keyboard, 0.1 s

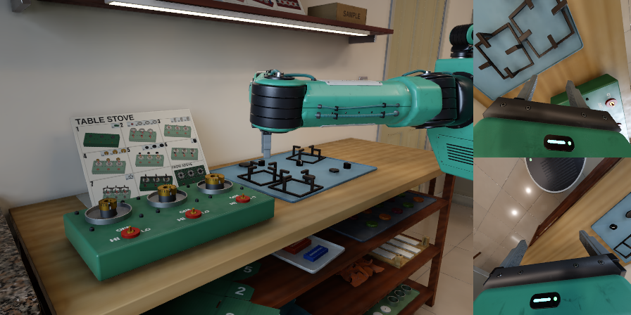R 775 86 1220, 1 100 0, -100 1 -8, 110. L 92 242 1033, 1 100 0, 1 0 -100, 60. Base. Camera 381, 0 24 97, 100 0 0

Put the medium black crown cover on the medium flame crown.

L> d19 f1 w15 e6
